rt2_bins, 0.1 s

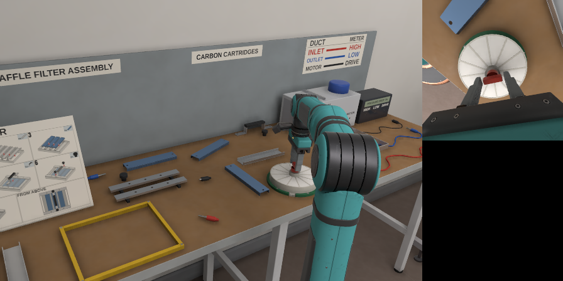R 381 -473 79, 0 0 -100, 72 -70 0, 48. Base. Camera -129 664 743, 56 -70 -44, -77 -64 4

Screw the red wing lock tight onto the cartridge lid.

0 128 128 128 128 128 167 144 128 128 128
